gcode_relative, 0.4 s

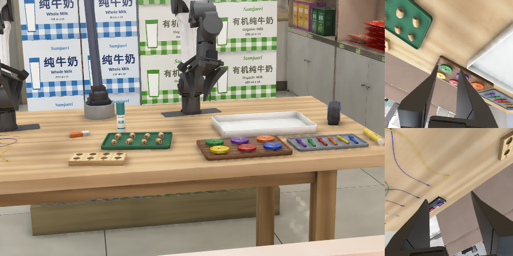R 339 -305 123, 48 1 -88, 48 83 27, 75. L 333 240 114, 46 -19 -87, -6 97 -25, 37. Camera 2077 -316 496, -93 28 -25, 30 95 -2

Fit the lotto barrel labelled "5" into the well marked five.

T2 G91 G1 X-6.8 Y-82.5 Z-7.6 A6.5 B-1.6 C-15.0 S30.1
